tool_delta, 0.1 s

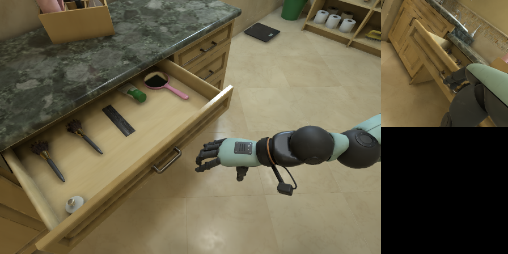R 84 520 248, -22 97 8, -95 -24 20, 96, tips 15 -12 123, 26 105 124, 5 106 125, -16 106 122, -40 102 103. Camera 602, 1 79 61, 100 -1 0

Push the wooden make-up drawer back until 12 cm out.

R486520517497497516500t500500500r500500500
